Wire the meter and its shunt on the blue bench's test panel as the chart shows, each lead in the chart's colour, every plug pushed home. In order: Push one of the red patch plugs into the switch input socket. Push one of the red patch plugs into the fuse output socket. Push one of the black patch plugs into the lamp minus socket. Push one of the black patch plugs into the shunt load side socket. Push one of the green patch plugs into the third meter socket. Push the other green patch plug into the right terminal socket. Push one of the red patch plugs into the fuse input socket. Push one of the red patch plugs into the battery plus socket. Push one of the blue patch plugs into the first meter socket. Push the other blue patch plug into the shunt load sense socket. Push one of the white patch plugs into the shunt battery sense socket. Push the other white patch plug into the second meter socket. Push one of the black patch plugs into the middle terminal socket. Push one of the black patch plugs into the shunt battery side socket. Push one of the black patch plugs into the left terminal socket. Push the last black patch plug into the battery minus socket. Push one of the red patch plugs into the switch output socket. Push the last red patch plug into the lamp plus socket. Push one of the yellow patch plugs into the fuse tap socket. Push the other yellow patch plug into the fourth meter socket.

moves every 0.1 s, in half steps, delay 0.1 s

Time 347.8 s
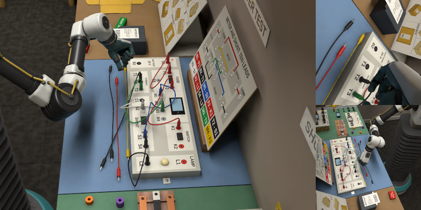C544 R481750554540582459520536591009t518530606i518564608m506543574r490541566l478539559e439718478

R476502461479476530500
R476504461480476532500
R477506463481478530500
R478508462482478532500
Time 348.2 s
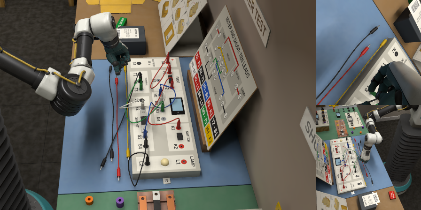C544 R477751546531583453497550586009t518530606i518564608m506543574r490541566l478539559e448704471

R480510461485478533500
R479512459485476533500
R478514457487476532500
R479516454488476533500
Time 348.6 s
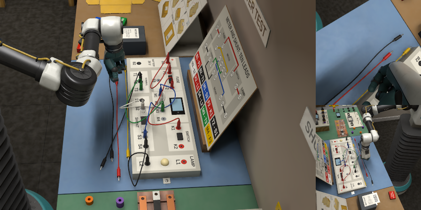C544 R473754538521583448472556578009t518530606i518564608m506543574r490541566l478539559e453692469

R481516451488476533500
R481518446490476532500
R481520439490476532500
R480518434490478532500
